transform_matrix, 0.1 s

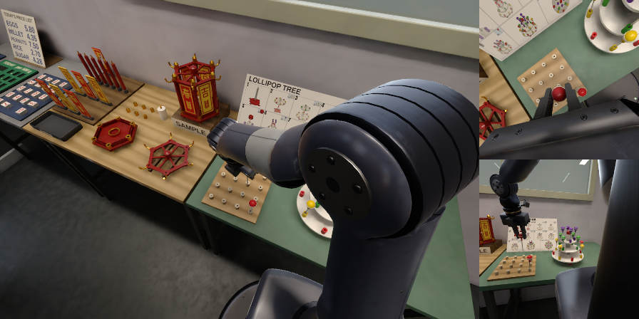R 365 325 196, 33 -11 -94, -30 -95 0, 25. Base. Camera 8 186 757, 55 26 -80, 42 -91 0
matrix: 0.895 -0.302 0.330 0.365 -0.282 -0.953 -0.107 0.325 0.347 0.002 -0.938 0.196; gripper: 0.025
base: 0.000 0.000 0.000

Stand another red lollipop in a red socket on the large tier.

matrix: 0.847 -0.431 0.311 0.353 -0.404 -0.902 -0.152 0.261 0.347 0.003 -0.938 0.195; gripper: 0.019
base: 0.000 0.000 0.001
